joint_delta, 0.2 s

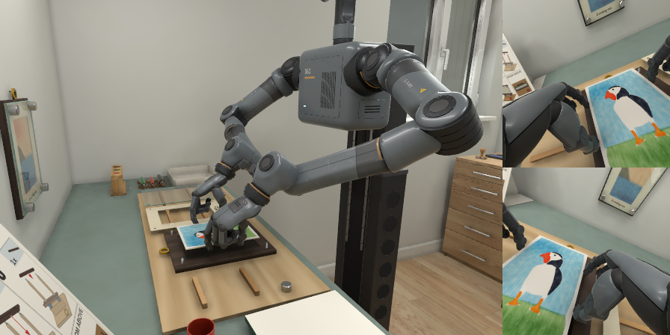R joints 44 38 -83 107 8 -69 110, 501 20 56, 2 24 -97, 99 -16 -1, 41, tips 15 6 124, 27 82 125, 6 44 73, -13 40 65. L joints 24 68 -66 118 11 -46 94, 504 185 58, 1 -24 -97, -99 -11 2, 39, tips 15 -8 124, 27 -83 125, 6 -44 74, -13 -40 65. Torso joints 730. Base. Camera 734 886 425, -38 -89 -23, -92 39 0

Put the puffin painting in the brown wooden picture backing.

R493509497501493512501501t502499500i500500500m500500501 L498481495495486494505499t503500500i500500500m500500500r500500500 B500500500
